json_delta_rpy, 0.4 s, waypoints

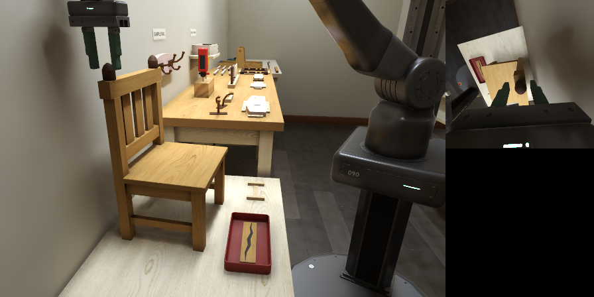R 519 -549 459, 0 0 -100, 31 -95 0, 44. Base. Camera 942 35 531, -78 -51 -37, -55 83 1

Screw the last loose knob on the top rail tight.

{"arm": {"position": {"x": -12.6, "y": 28.1, "z": 53.8}, "rotation": {"roll": 0.1, "pitch": 0.0, "yaw": 9.6}}, "base": {"forward": -0.1, "left": 0.0, "turn_left": 0.0}}
